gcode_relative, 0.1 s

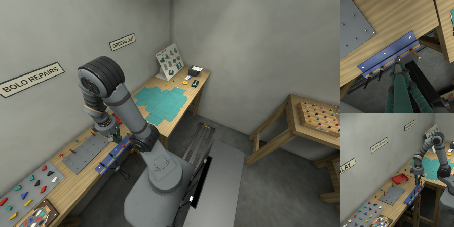R 430 -35 945, 0 0 -100, 18 -98 0, 10. Base. Camera -24 100 1598, 33 -57 -75, -86 -50 0

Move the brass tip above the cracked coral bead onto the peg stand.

G91 G1 X19.6 Y5.7 Z-3.0 A0.0 B0.0 C0.0 S0.0
